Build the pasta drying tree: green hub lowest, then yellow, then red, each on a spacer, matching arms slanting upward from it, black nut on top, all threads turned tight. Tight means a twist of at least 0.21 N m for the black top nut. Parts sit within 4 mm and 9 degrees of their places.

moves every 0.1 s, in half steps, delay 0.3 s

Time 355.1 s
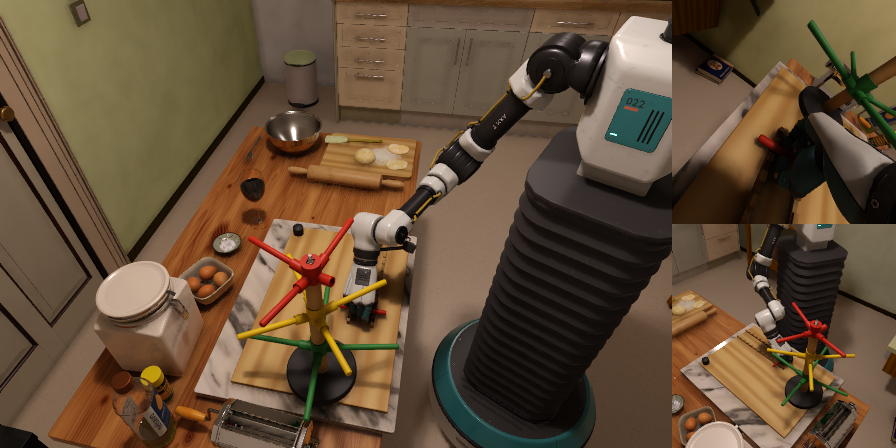C543 R515734413500600500479500402002t518534607i518559608m506544574r490540566l479539560e578671487

Rt501507497i501495496m500500497r500500497l501500497
Rl501500497
R502492499t500506498i501493497m500500497r500500497l501501497
R502484499m500500497r500500497l501500497
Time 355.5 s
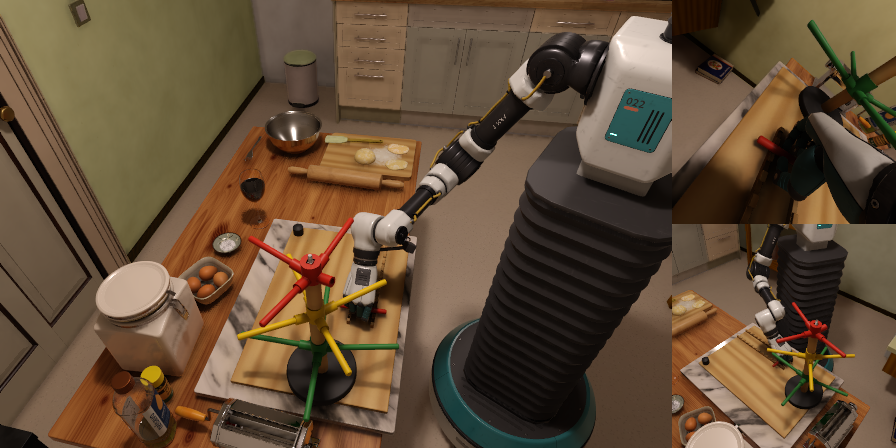C543 R515734413500600500479500402001t518534605i519556607m506544573r490540565l479539559e578671487

R502480499m500500497r500500497l500500498
R503480500t500507497m500500497r500500497l500500498
R502484499
R502490499m500500497r500501497l500501498
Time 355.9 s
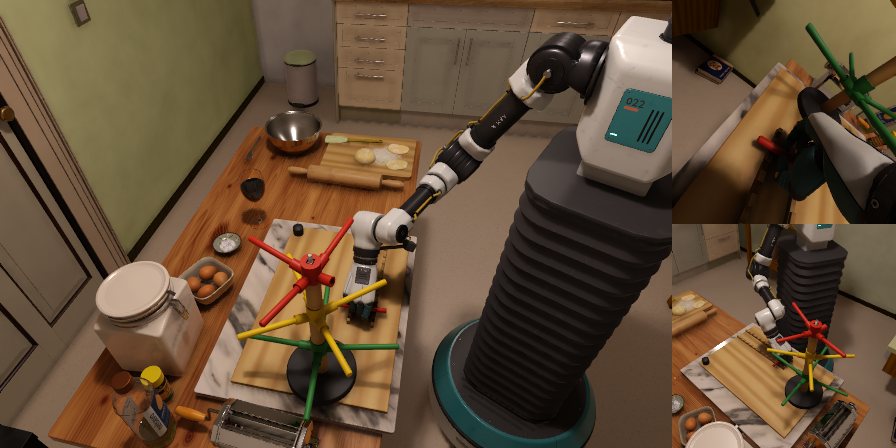C543 R515732413500600500479500402001t518534606i519556607m506544569r490540561l479539555e578671488

R502494499
Rm500500497
Rm500501498r499501499l500501499
R502494499
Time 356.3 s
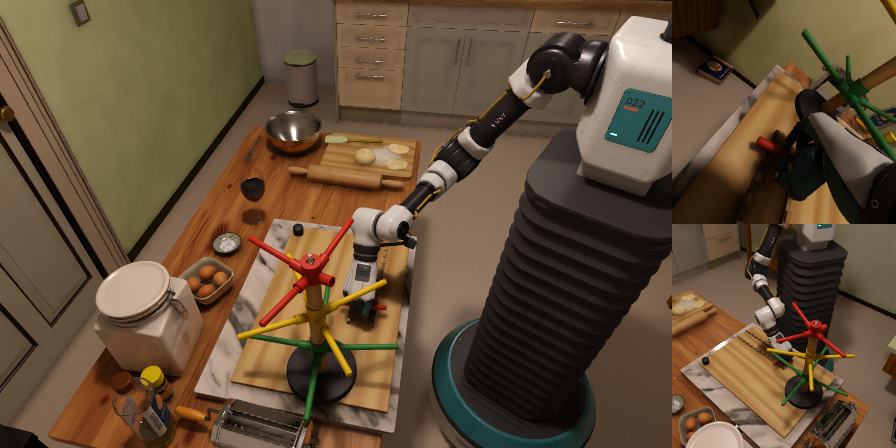C543 R515730413500600500479500402000t517534606i519556608m506544566r490541558l479540553e577670489

R502480499
R503462500t501506497i501495497r500501499l500501499
R513442502497504503500i501495498
R525426505494508505500t501505498r500501499
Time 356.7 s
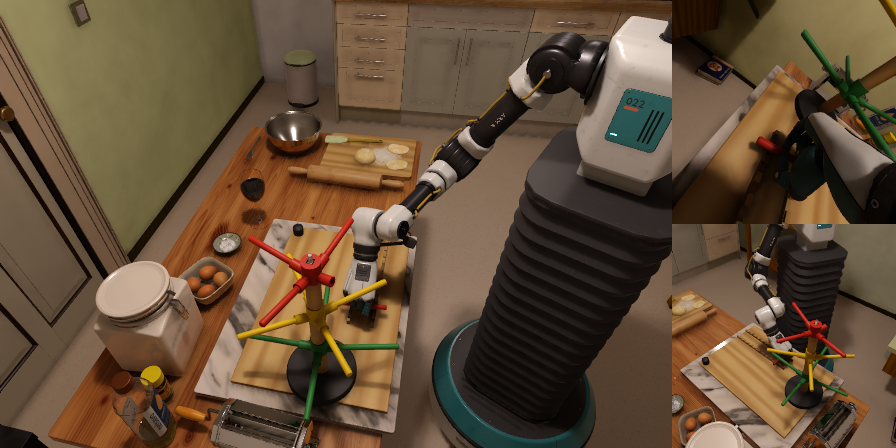C543 R515729413500600500479500402001t517534606i519556608m506545563r490542557l478541551e577670489

R539412503492512507500
R546402498490514506500
R546400489487514506500
R543398479487516506500
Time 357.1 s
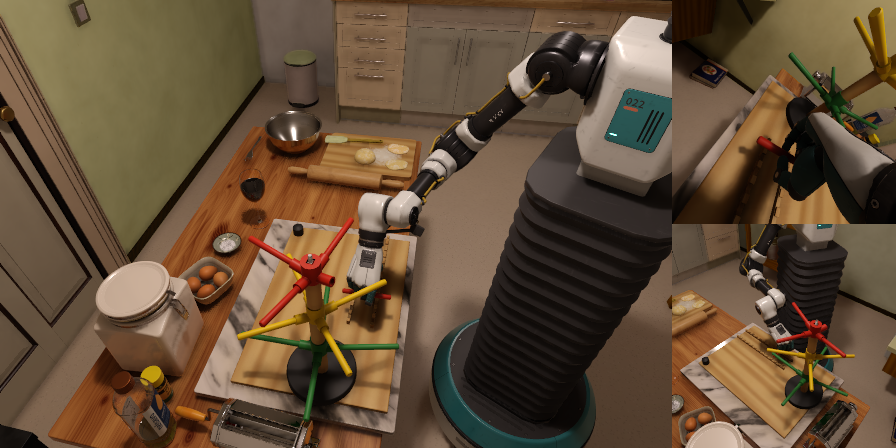C543 R518717414498600497475497403001t518534606i519556608m506545563r490543556l478542551e577667496

R536398469488518505500
R528402459488516505500
R518406447490516504500
R510408438491516502500
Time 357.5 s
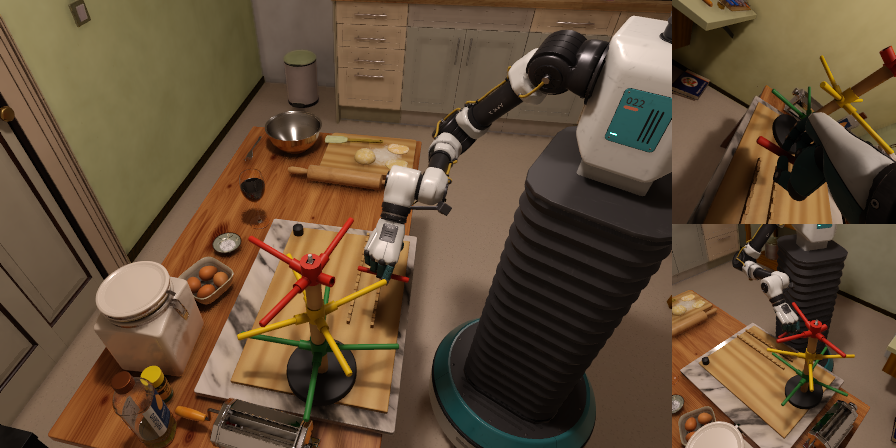C543 R526696411492599489465487407001t518534606i519556608m506545563r490543556l478542551e578663507

R502414426492514499500
R496420422495512497500
R489424417496510495500
R483430414498508494500
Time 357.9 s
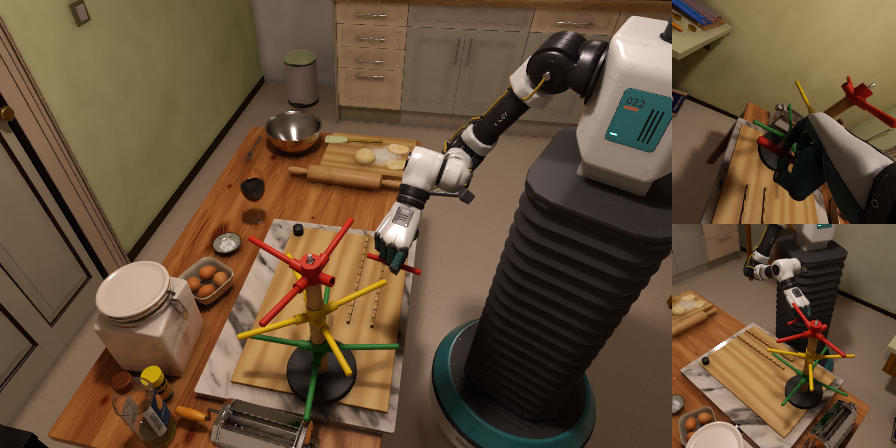C543 R529677400488598483455479413001t518534606i519556608m506545563r490543556l478542551e581671494

R479434412501506492500
R476438412502506490500
R471440411504506486500
R467444410505504485500
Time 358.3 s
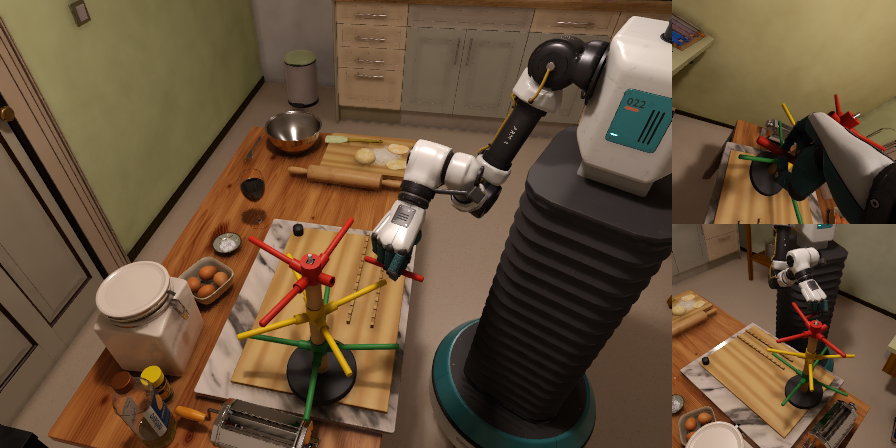C543 R526662383491598481448479417001t518534606i519556608m506545563r490543556l478542551e583675459

R462450417508502482500
R461460431510502481500
R466472458510500484500
R473484484509500486500
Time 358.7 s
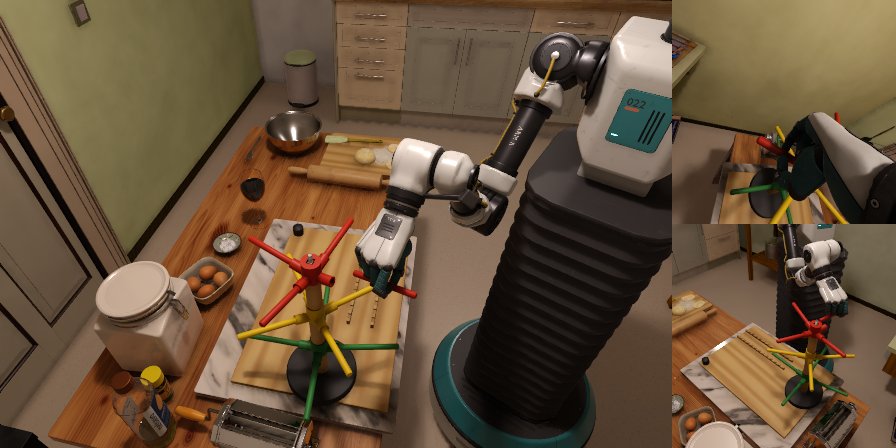C543 R520651365501599484444488418001t518534606i519556608m506545563r490543556l478542551e577663432

R486492499
R497494503500500497500
hold
R503498500
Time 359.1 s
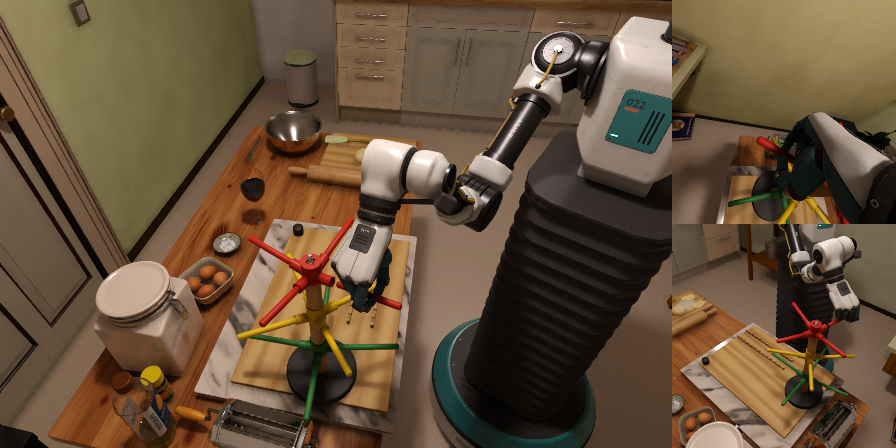C543 R513647357513599492443501418001t518534606i519556608m506545563r490543556l478542551e568649421

hold
hold
hold
hold
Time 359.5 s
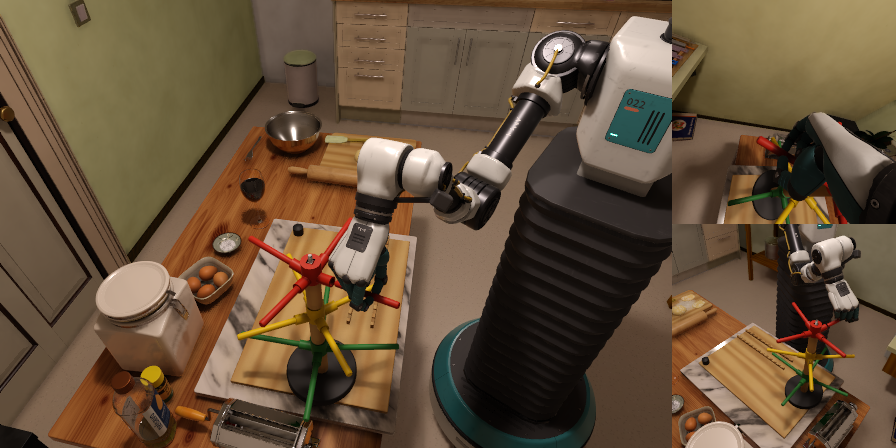C543 R513647357514599491443501418001t518534606i519556608m506545563r490543556l478542551e567648421

hold
hold
R504494502
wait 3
R503500503499498498500
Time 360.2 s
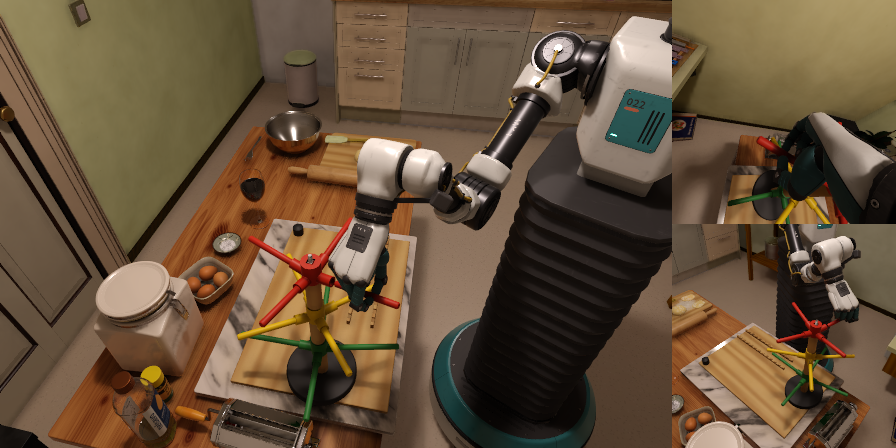C543 R513647358514599491443501418001t518534606i519556608m506545563r490543556l478542551e567648421

R501502504496496495500
R497502505
R494500505499498498500
R494498505
R495498504
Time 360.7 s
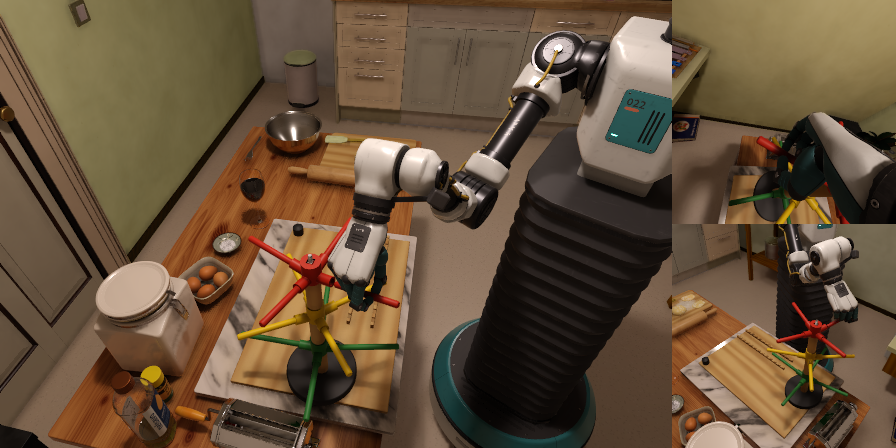C543 R513647358516598490445500417001t518534606i519556608m506545563r490543556l478542551e566649423

R495498507
R494498508
hold
R498498504
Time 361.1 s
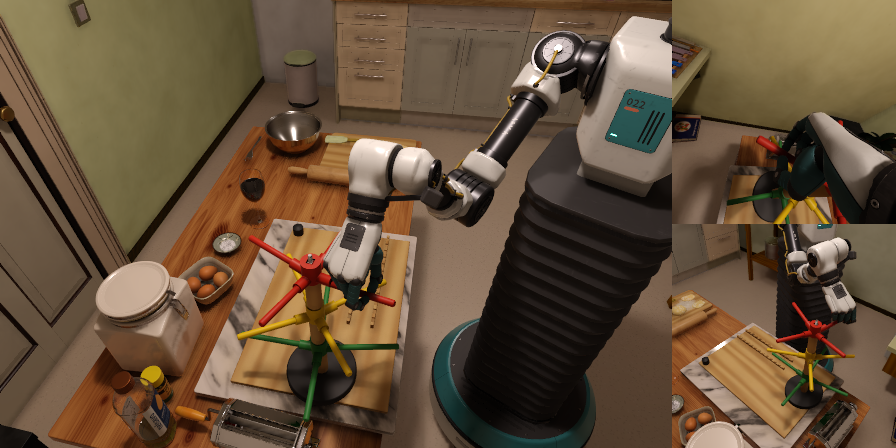C543 R511648359516598490445500416001t518534606i519556608m506545563r490543556l478542551e564649424

hold
hold
hold
R507492496
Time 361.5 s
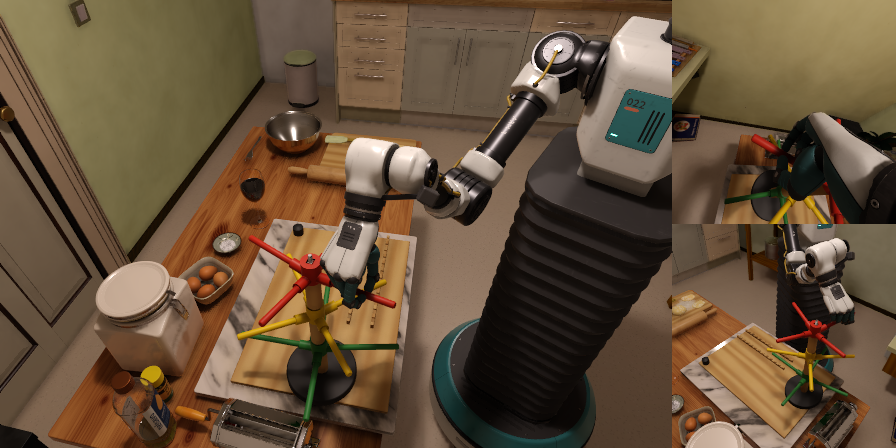C543 R510648360516598490445500416001t518534606i519556608m506545563r490543556l478542551e563648425

R510488494501502502500
hold
R507494499
hold
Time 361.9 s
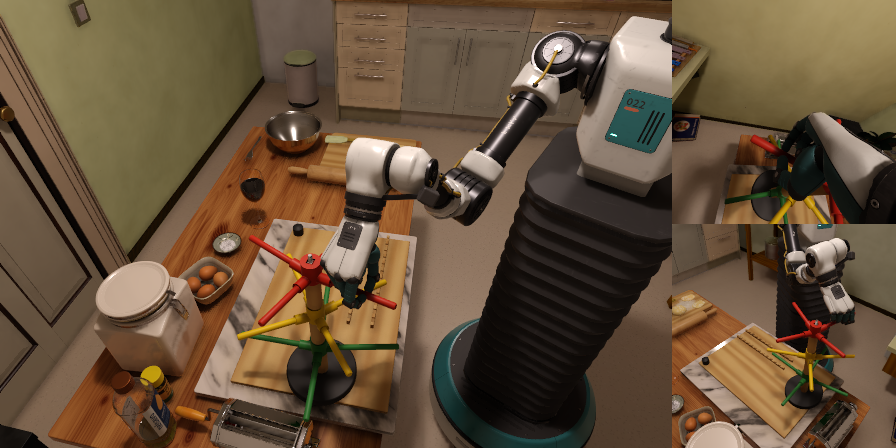C543 R510647359516598490445500417001t518534606i519556608m506545563r490543556l478542551e564648425

R504496499
hold
hold
hold
R501494502498500494500
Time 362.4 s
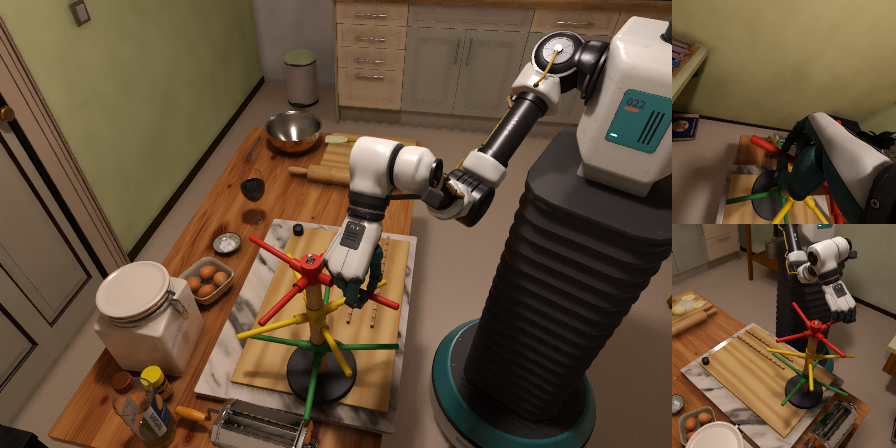C543 R511647359515598491444501417001t518534606i519556608m506545563r490543556l478542551e564648424

R500494503494502490500
R497496503494502490500
R495498504
R495496504497500497500
R495498507
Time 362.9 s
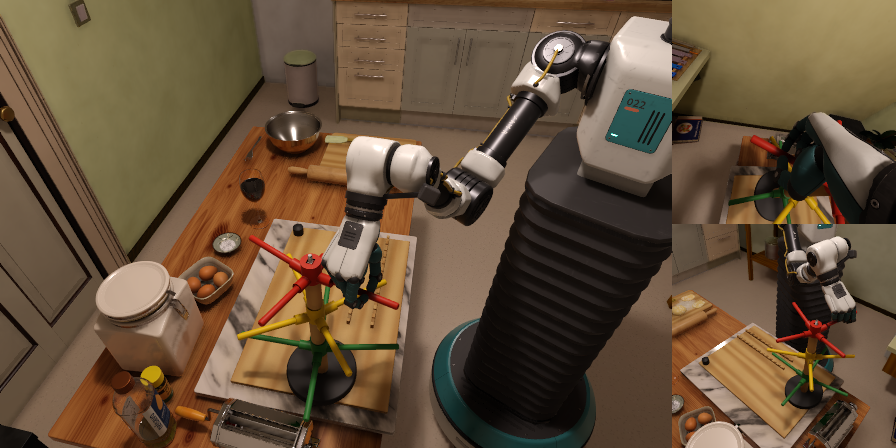C543 R511646359519598489444501417001t518534606i519556608m506545563r490543556l478542551e563648425

R495498507
R495498507
R495498504
hold
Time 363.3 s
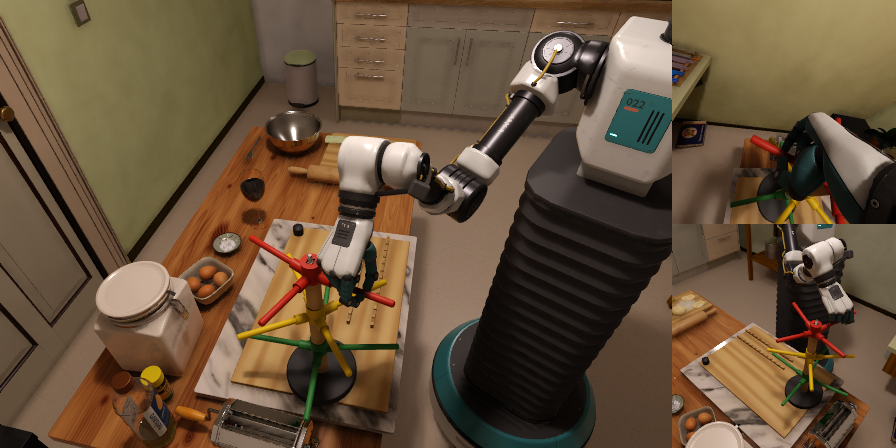C543 R509647360522597486444501417001t518534606i519556608m506545563r490543556l478542551e561648427

hold
hold
hold
hold
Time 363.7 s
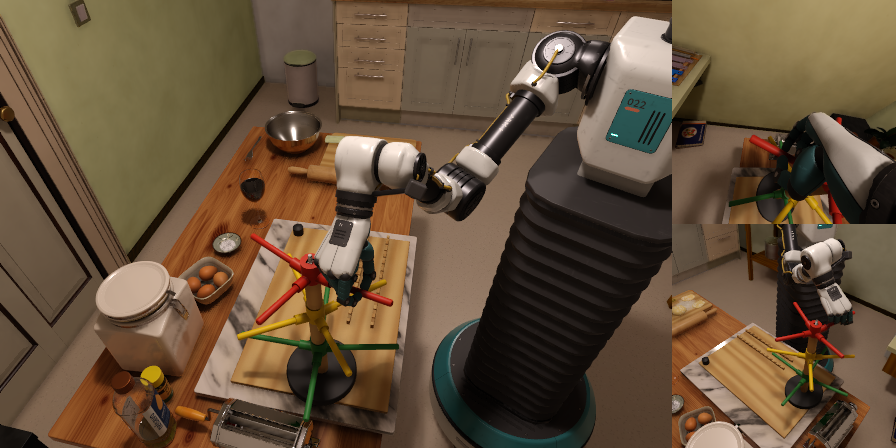C543 R508647360522597486444501417001t518534606i519556608m506545563r490543556l478542551e560647428

Rt500507496i501494497l500500501
R500496503498502504500t500512493i502489493m500500501r500500501l501499501
R498496501492506518500t501516490i503485490
R496498501482512534500
R497498503466514540500t501518490i503483490m500500499r500501499
R500496506453512541500i503483489
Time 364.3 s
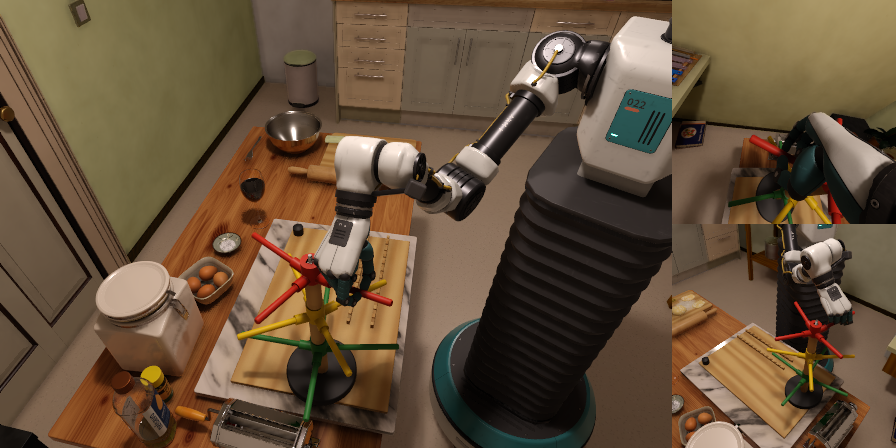C543 R508647360521597486443500418001t518535606i519556608m506545563r490543556l478542551e560648428

R501496510448512540500t501517490l500501499
R502498509446512539500
R502500506445512540500
R502500506446512539500
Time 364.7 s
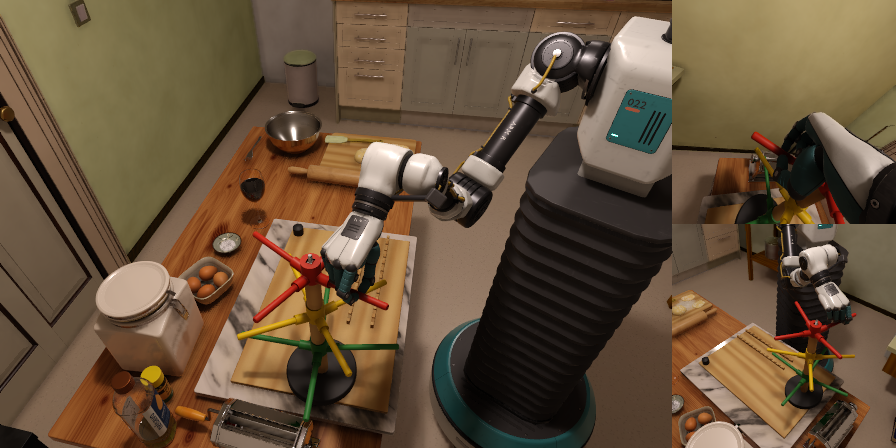C543 R507647359495593464441469426000t519535606i519556609m506545563r490543556l479541551e569660436

R504498507451510535500
R502498506463508527500
R500496503492502507500
R497496500524496485500
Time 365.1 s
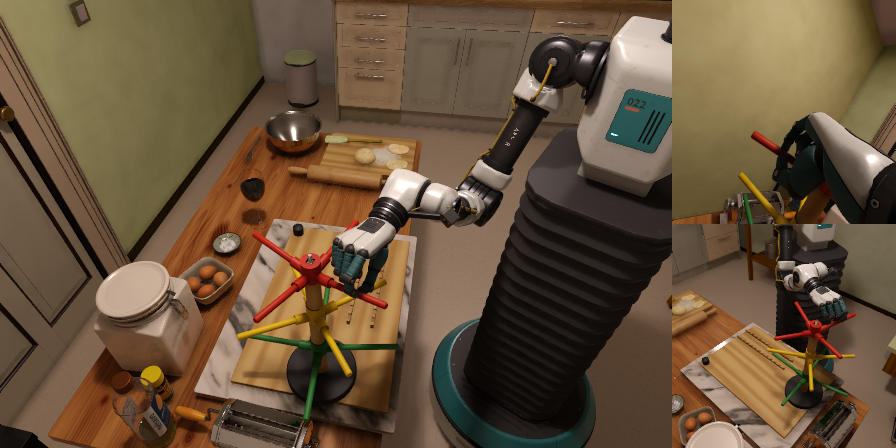C543 R506646359469569435449430450000t519535606i519556609m506545563r490543556l478542551e582672449

R496494498545490469500
R496496498555488463500
R496494498560486459500
R494496500564486458500
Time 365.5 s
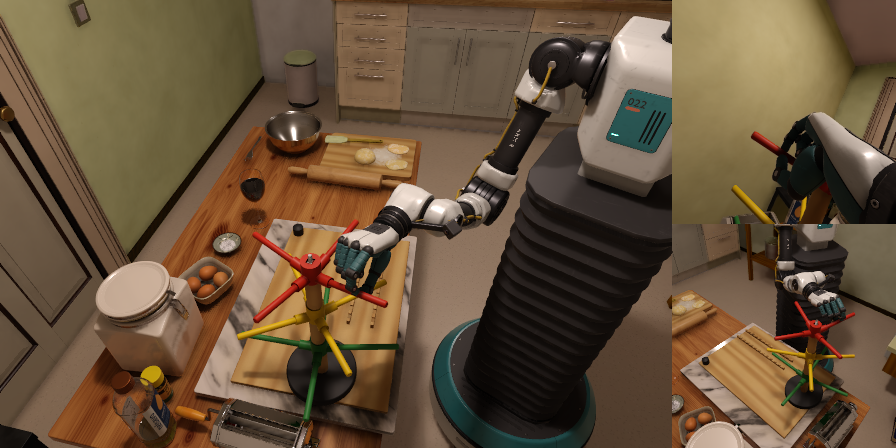C543 R505646359464562430452424457000t519535607i519556609m506545563r490543556l478542551e584674451

R496496501565486456500
R497496500565488456500
R497494500560488459500
R498494501549490465500
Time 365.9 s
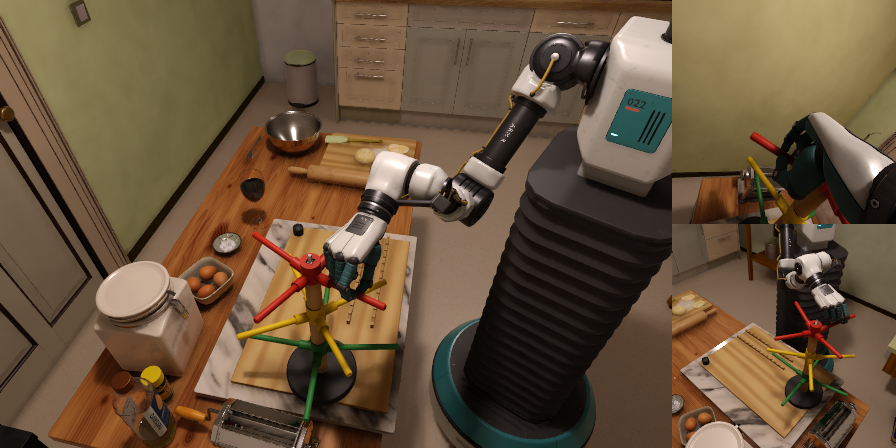C543 R505647359492591459441463428000t519535607i519555609m506545563r490543556l478542551e569662438

R501494504519496489500
R502494509483504514500
R504496510457510532500
R502496511443512541500
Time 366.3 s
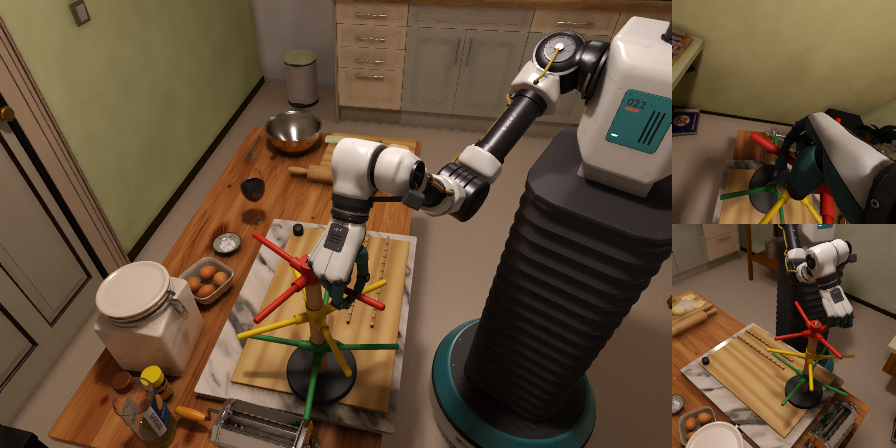C543 R505648360521598498444511418000t519535607i519555609m506545563r490543556l478542551e560642422

R502496511437512544500
R502498509437514544500
R502498509437514544500
R504498507440514544500
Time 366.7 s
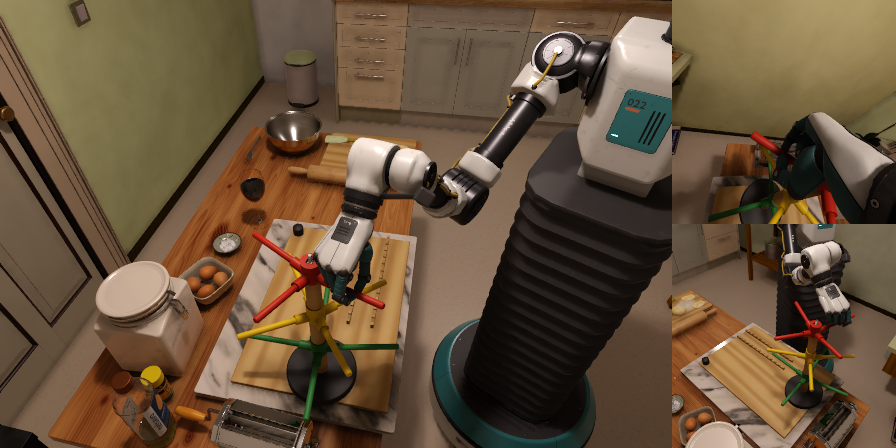C543 R505647360504597475440482422000t519535606i519556609m506545563r490543556l478542551e564655432

R504498507445512540500
R504498507449510536500
R502498506475504519500
R500496503510498494500
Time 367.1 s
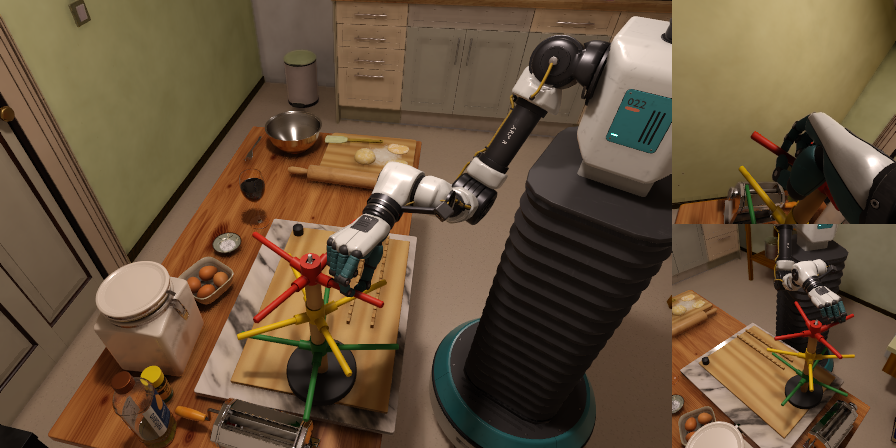C543 R504647360473575439446436445000t519535606i519556609m506545563r490543556l478542551e578671449

R497492500537492476500
R494494500552490465500
R494494500558488460500
R496494501561486458500
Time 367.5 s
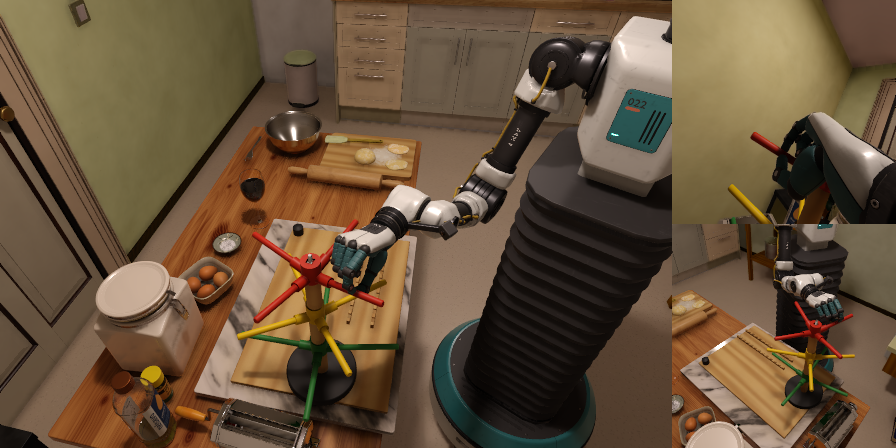C543 R504646360463560429453422459000t519535606i519555609m506545563r490543556l478542551e583674453

R496496501563486456500t499518489
R496496501565486456500
R497494500562488459500
R498494501554488464500
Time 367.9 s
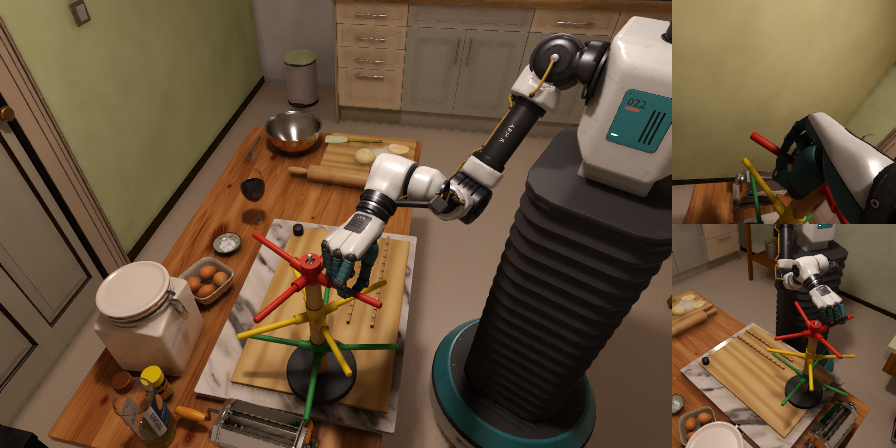C543 R504647360488589455441458431000t519535607i519555609m506545563r490543556l478542551e569664442

R500494503531492478500
R502494506497500503500
R502494509467508526500
R502496511448512537500
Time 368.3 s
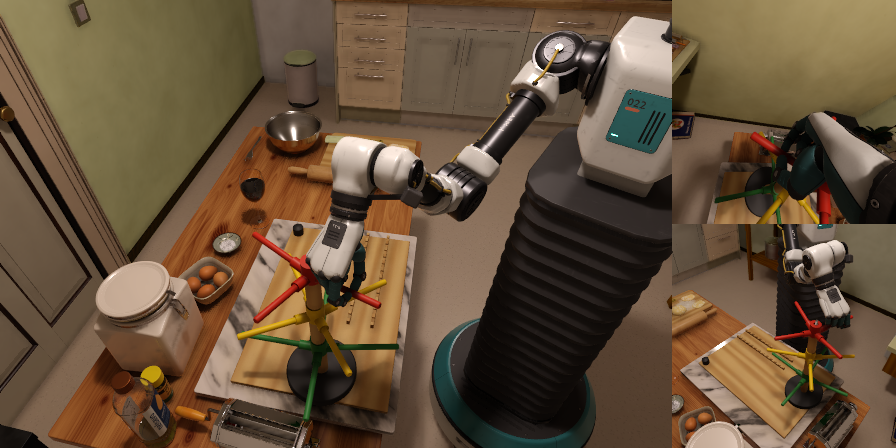C543 R504648361519598496443508418000t519535607i519555609m506545563r490543556l478542551e559643424

R502496511439514542500
R502498509436514545500
R502498509437514547500
R502498509440512544500
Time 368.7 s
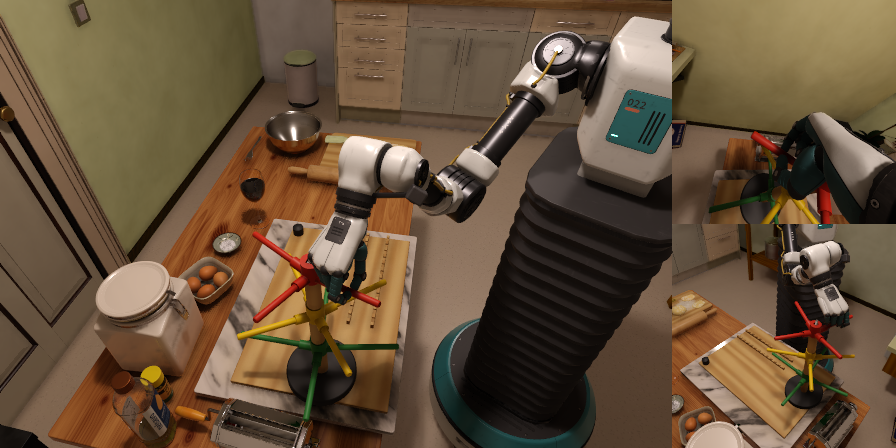C543 R504648361507598480441488420000t519535607i519556609m506545563r490543556l478542551e562652431

R504498507443512541500
R502498506448512537500
R502498506461508528500
R501496504492500507500
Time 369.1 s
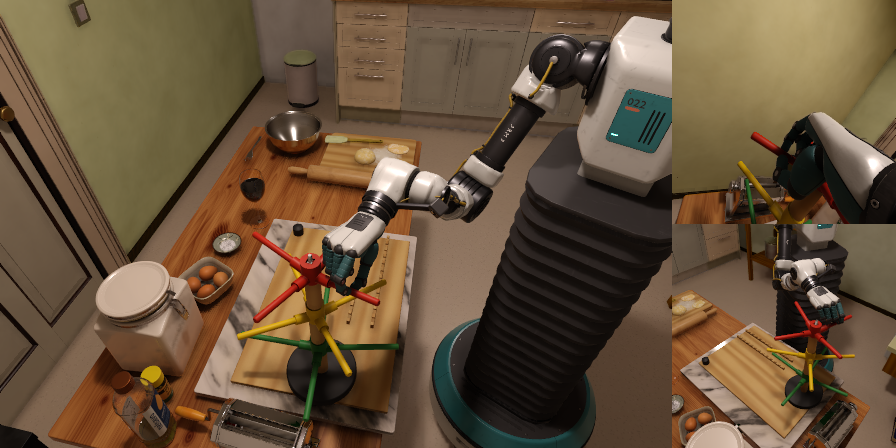C543 R503647361476578442445440442000t519535607i519556609m506545563r490543556l478542551e575669450

R498494501524494485500
R496492498543490470500
R497494500551490464500
R497494500555488463500
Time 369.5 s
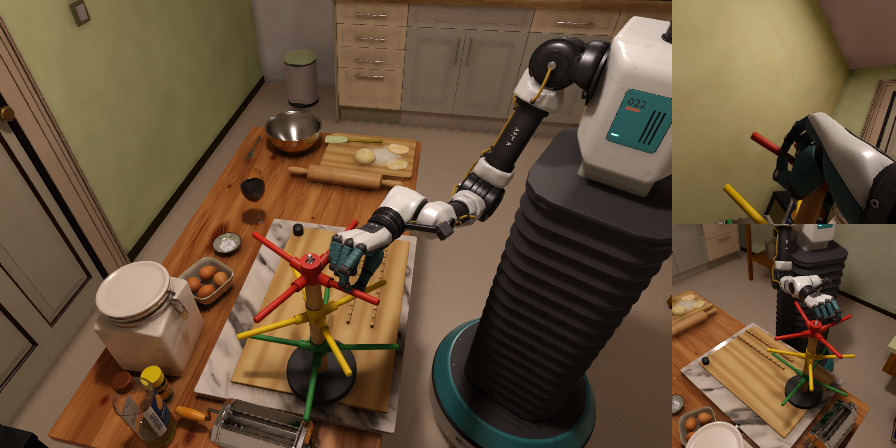C543 R502647361461557427455420461000t519535607i519556609m506545563r490543556l478542551e583674455

R497494500557488461500
R496494501557488461500
R496496501555488463500
R496496501551488467500
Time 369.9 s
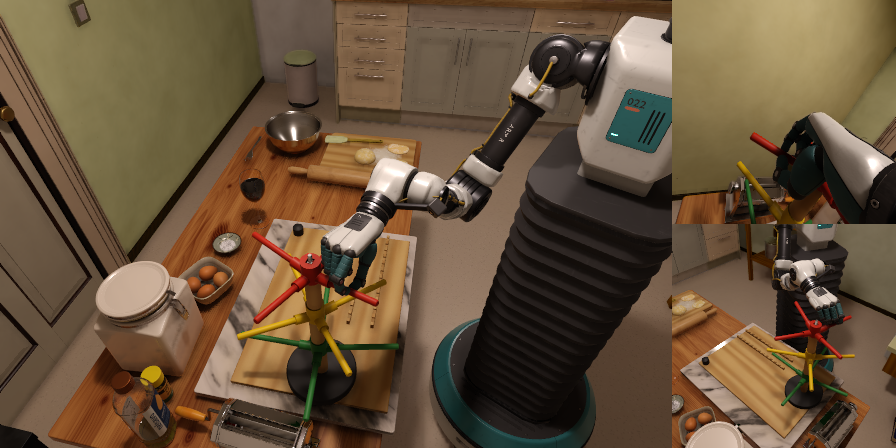C543 R502648361483584449443449436000t519535607i519555609m506545563r490543556l478542551e571666447

R500496503540492473500
R506494500522496486500
R508494501509496495500
R508494503501494502500
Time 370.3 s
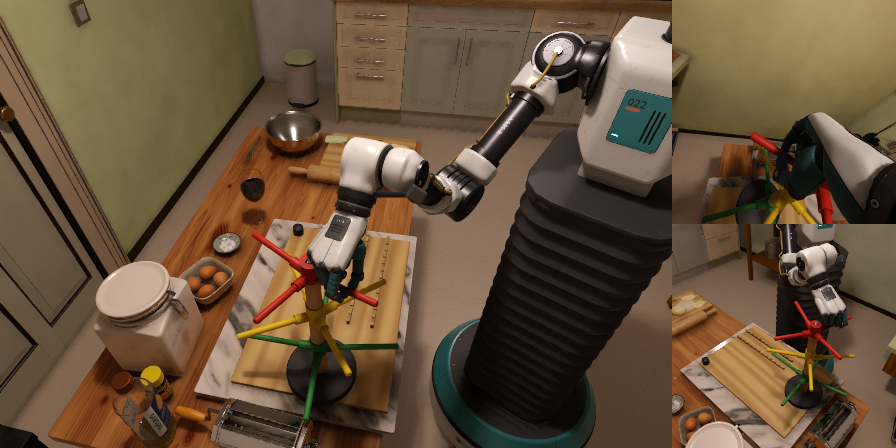C543 R503648362510598483441492420000t519535607i519555609m506545563r490543556l478542551e561650431

R510494505498492501500
R507494505498494501500
R504496502
hold
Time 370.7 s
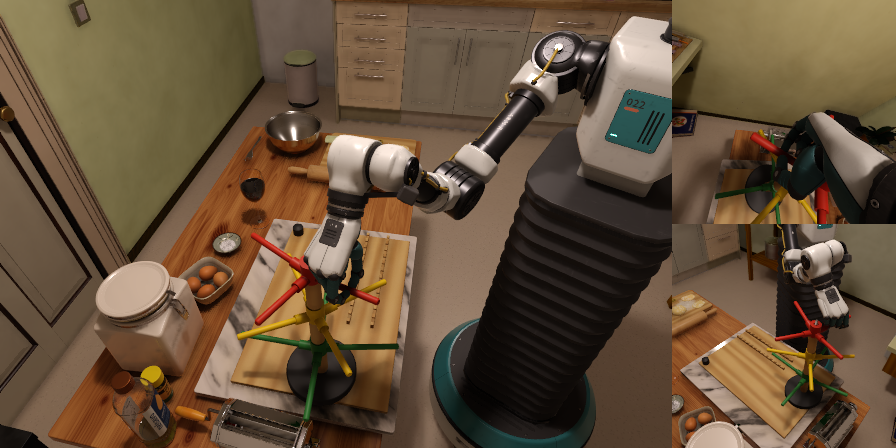C543 R503648362517598493444504417000t518535607i519555609m506545563r490543556l478542551e559645426

hold
R504496499501500502500t500516490i503485490
R504494499503500503500t500508496i501493496
R504494499503500503500t500499500i501500500
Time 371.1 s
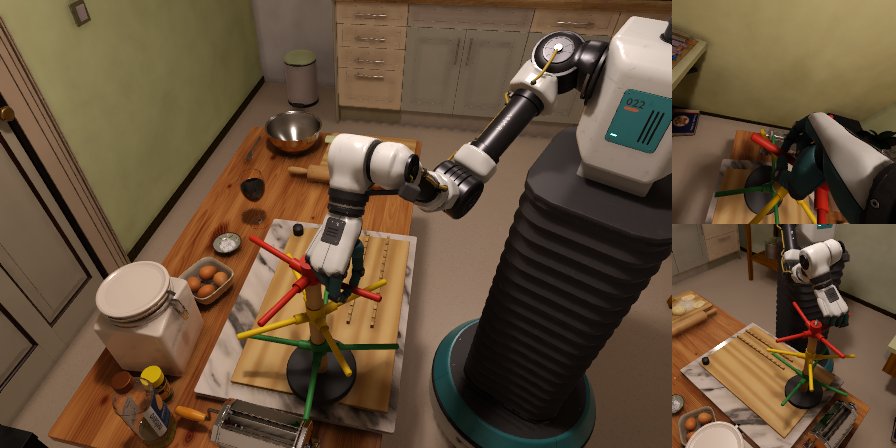C543 R504648363517598493446503416000t518535607i519555609m506545563r490543556l478542551e559646427

R503490500t500497500i500502500
R506482500t501495500i500505499
R506470500t500492499i499511499m500499504r500499502l500499501
R506462500496506501500t500496500i499508500m500500506r500498506l501498505
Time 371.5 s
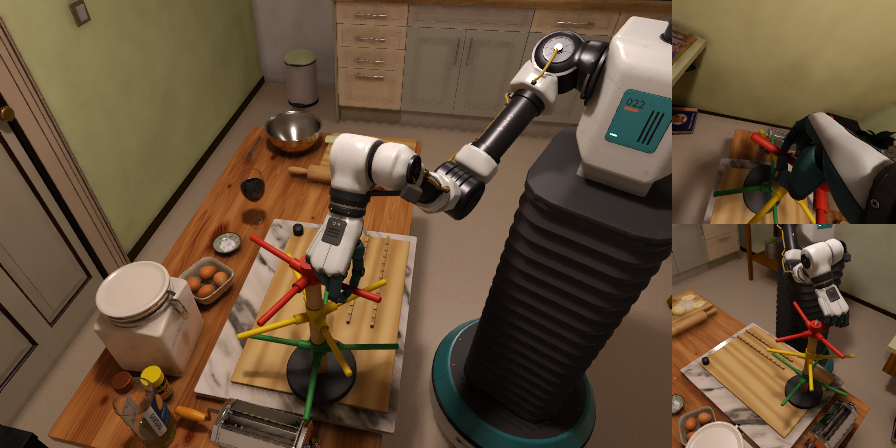C543 R504648363515599494446503416001t518534607i519556609m506545563r490543556l478542551e559645426

R504460502494510502500t499499500i499504500m500500506r500499504l500498504
R502466506493514504500m500500506r500497504l501498506
R499474508494512502500m500499505r500498504
R499484508496508501500m500499504l501499504
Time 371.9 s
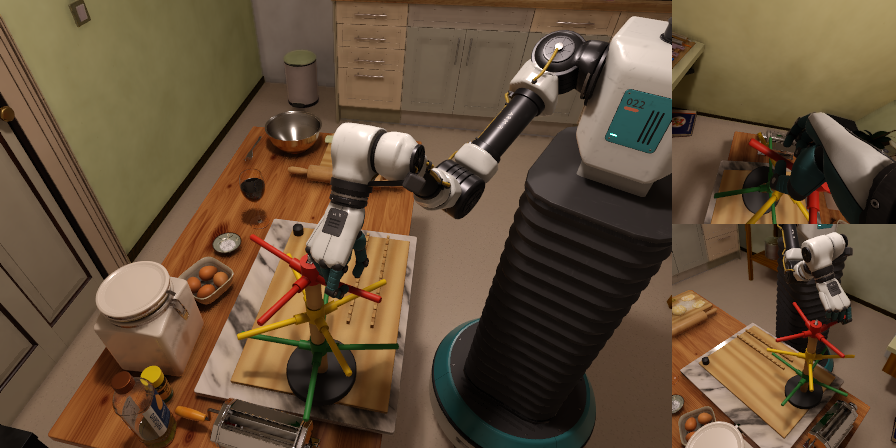C543 R504642363515599492444502417012t518528607i518565608m506544567r490542560l479540554e559644425

Rl500500502
Rr500500502
hold
hold
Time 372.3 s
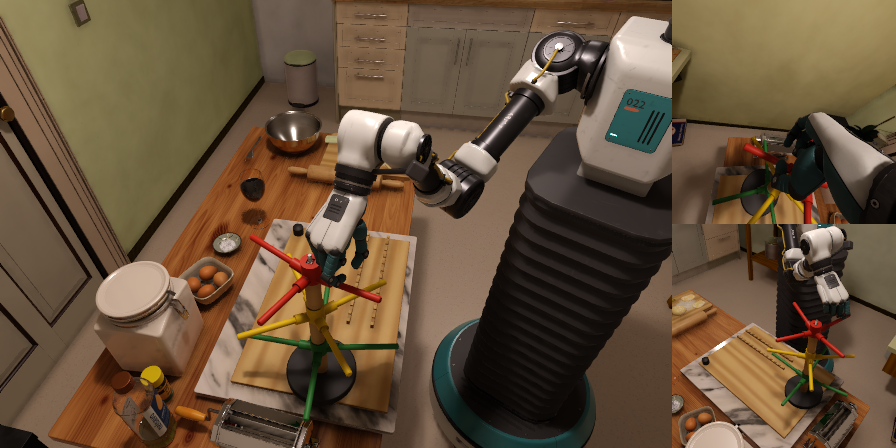C543 R504638364512598487438498422011t518529607i518565608m506543573r490540564l479539559e559644426

Rt500499501i499501502m500500501r500501501
Rt501493508i499509510m500501512
Rt501480516i501524516m499511532
Rt501468516i505534513m499540547
Rt500469508i504527505m501559537
Rt497480500i505512500m501545517
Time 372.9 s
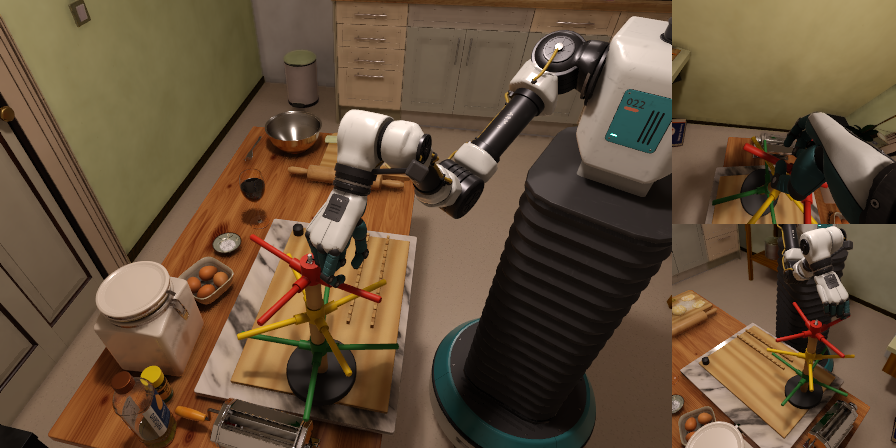C543 R504638364513598487438498422014t518527609i517568612m506543577r490540566l479539559e559644426

Rt496490498i503506499m501526502
Rm500511500
hold
hold
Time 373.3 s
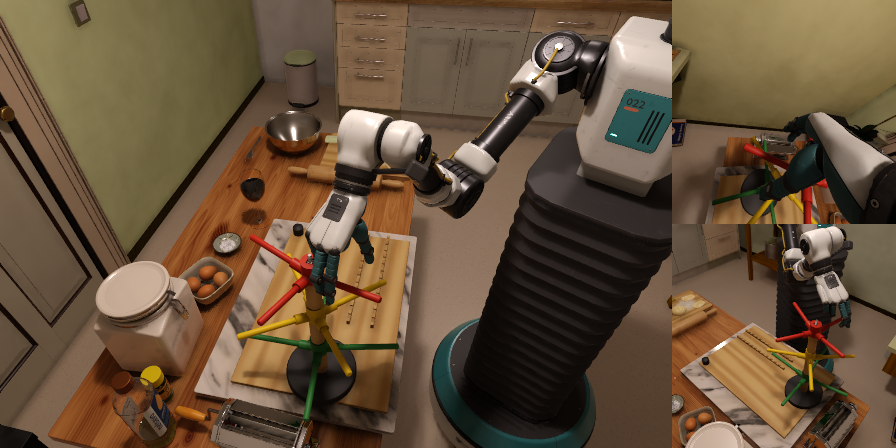C543 R504638364513598487438498422092t518492624i521602625m506596626r490540566l479539559e559644426

R488486508t500511501i500488501m500488499
R470472518t500516501
R450454528t500515501i500487500m500489500
R435444535503502500500t500512500i500489500m500487500
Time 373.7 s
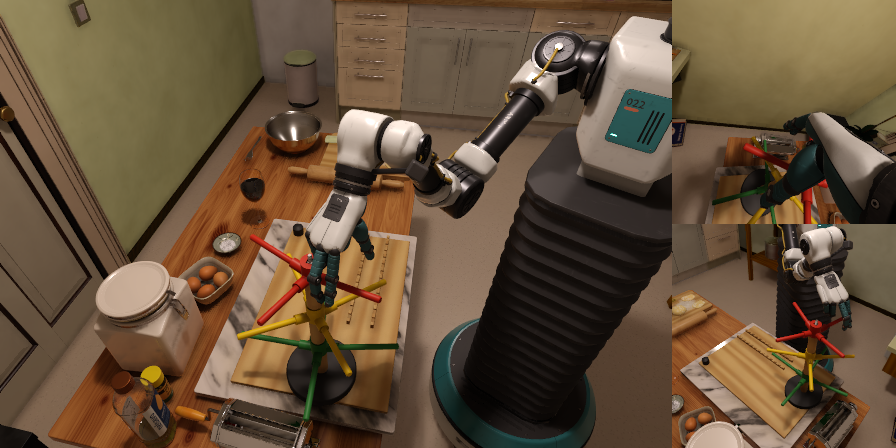C543 R504638364513598487438498422096t515488623i524606624m506606626r490540566l479539559e559644426

R425442544504504502500t500514500i500488500m500488500
R420446551504504502500t500512500i500488500m500488500
R419456562504504502500t500505500i500495500m500495500
R420468572507506502500t500503500i500495500m500495500
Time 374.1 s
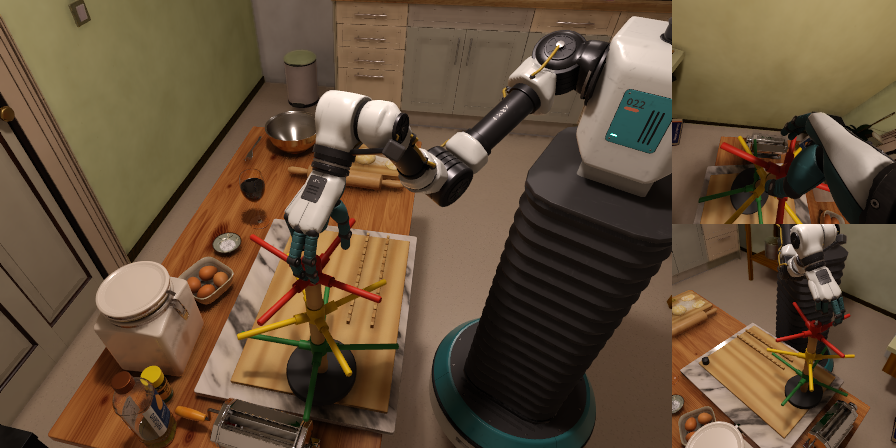C543 R493630369513599488438499422070t515505624i523590625m506591625r490540566l479539559e551635428

R426486580510508502500t500501500i500499500m500499500
R432500583510508502500t501511498i500494499m500494499r500500498l500500499
R440518589511510504500t500504500i500497500m500497500r500500499l501500500
R448530593511510504500t501513498i500492499m500492499r500500498l500500498
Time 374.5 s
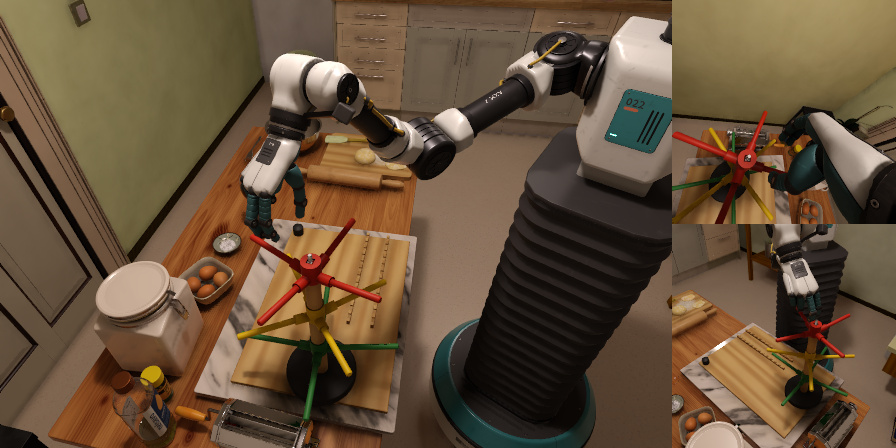C543 R476622382512599492435502424049t515515624i523579625m506580625r490540566l479539559e542622433

R459544594511510504500t500495501i500501501m500501501r500500501l500500501
R468552591511508504500l500500501
R477560589511508504500
R483566587510510502500
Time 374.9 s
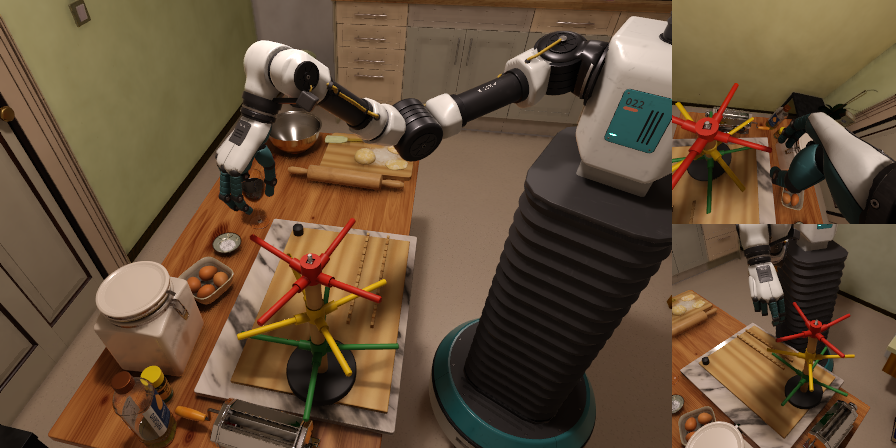C543 R462626400510599499430506429036t515523624i523574625m506575625r490540565l479539559e537618442

R490570586510510502500
R496574583508508503500
R500576579507506502500
R503578580507506502500
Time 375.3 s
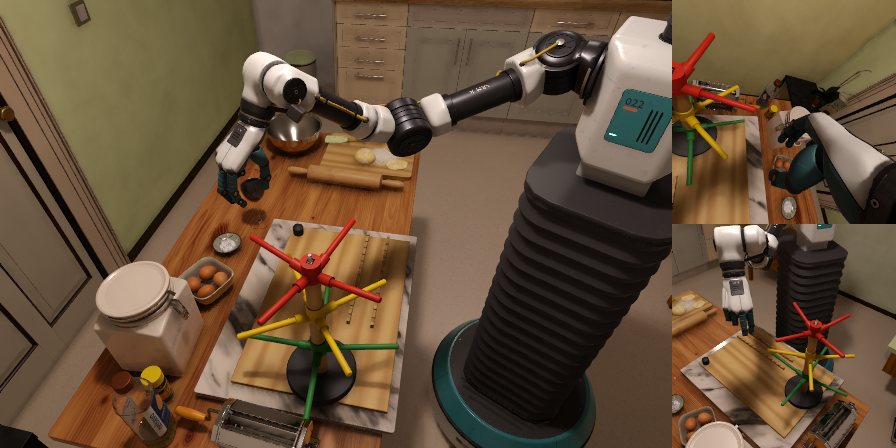C543 R456639419509599505426510434043t515518624i523576626m506577626r490540566l479539560e536625456

R506578577505506503500
R510582576505506503500
R513584573503506503500
R515584572503506503500
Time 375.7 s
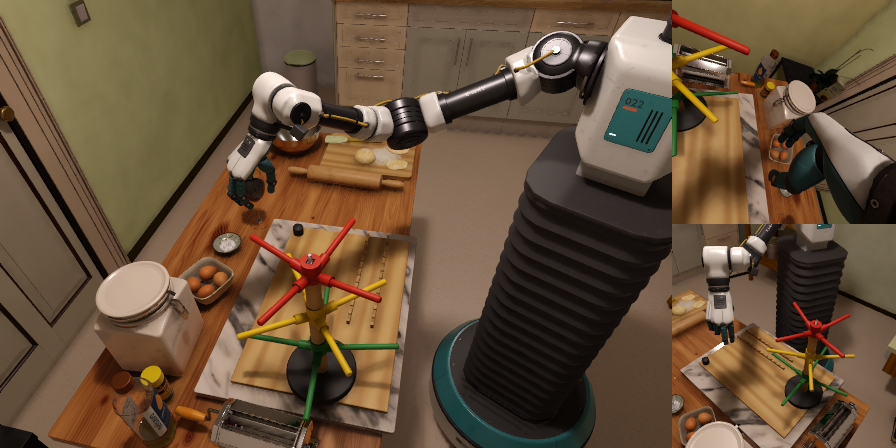C543 R455655436508599511422513438044t515517624i523576626m506577626r490540566l479539560e538634474

R518584572503506503500
R519586571500504503500
R521588570500504503500
R522588568498504504500
